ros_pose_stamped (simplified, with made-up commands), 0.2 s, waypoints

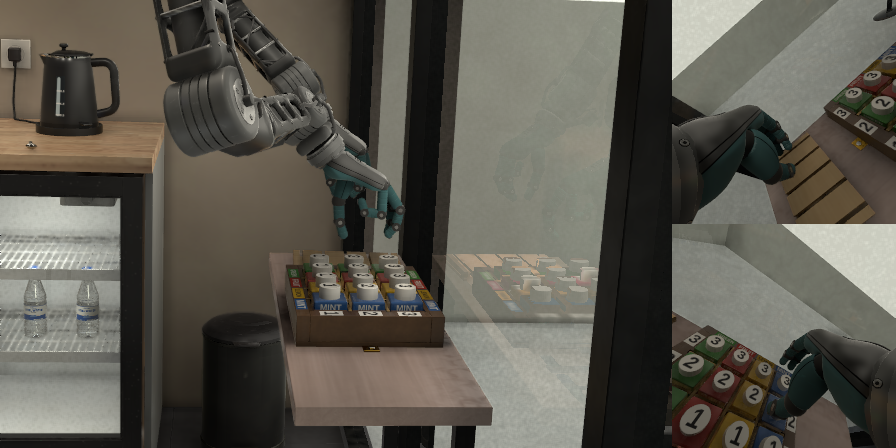R 354 -52 166, 8 2 -100, 100 -4 8, 59, tips 15 10 125, 24 84 126, 6 84 125, -10 40 66. L 355 290 165, 0 0 -100, -98 19 0, 20, tips 15 -29 124, 24 -64 125, 6 -64 125, -10 -40 66. Base. Camera 116 -1829 582, 10 97 -22, 99 -10 4
right_pose: {position: {x: 0.3537, y: -0.0520, z: 0.1663}, orientation: {x: 0.721, y: 0.692, z: 0.035, w: 0.021}}
right_gripper: {position: 0.0595}
right_thumb: {thumb_x: 0.0149, thumb_y: 0.0097, thumb_z: 0.1247}
right_index: {index_x: 0.0238, index_y: 0.0843, index_z: 0.1260}
right_middle: {middle_x: 0.0062, middle_y: 0.0840, middle_z: 0.1254}
right_ring: {ring_x: -0.0101, ring_y: 0.0405, ring_z: 0.0657}
left_pose: {position: {x: 0.3551, y: 0.2902, z: 0.1649}, orientation: {x: -0.638, y: 0.770, z: 0.000, w: 0.001}}
left_gripper: {position: 0.0202}
left_thumb: {thumb_x: 0.0150, thumb_y: -0.0293, thumb_z: 0.1241}
left_index: {index_x: 0.0240, index_y: -0.0643, index_z: 0.1252}
left_middle: {middle_x: 0.0059, middle_y: -0.0645, middle_z: 0.1249}
left_ring: {ring_x: -0.0099, ring_y: -0.0401, ring_z: 0.0658}
base: {forward: 0.0000, left: 0.0000, turn_left: 0.000}

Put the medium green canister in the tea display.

right_pose: {position: {x: 0.3549, y: -0.1060, z: 0.1703}, orientation: {x: 0.721, y: 0.692, z: 0.035, w: 0.025}}
right_gripper: {position: 0.0596}
right_thumb: {thumb_x: 0.0149, thumb_y: 0.0094, thumb_z: 0.1247}
right_index: {index_x: 0.0237, index_y: 0.0845, index_z: 0.1260}
right_middle: {middle_x: 0.0061, middle_y: 0.0839, middle_z: 0.1253}
right_ring: {ring_x: -0.0101, ring_y: 0.0405, ring_z: 0.0658}
left_pose: {position: {x: 0.3550, y: 0.2899, z: 0.1650}, orientation: {x: -0.637, y: 0.771, z: 0.001, w: 0.000}}
left_gripper: {position: 0.0205}
left_thumb: {thumb_x: 0.0150, thumb_y: -0.0294, thumb_z: 0.1241}
left_middle: {middle_x: 0.0044, middle_y: -0.0642, middle_z: 0.1249}
left_ring: {ring_x: -0.0099, ring_y: -0.0401, ring_z: 0.0659}
base: {forward: 0.0000, left: 0.0005, turn_left: 0.000}
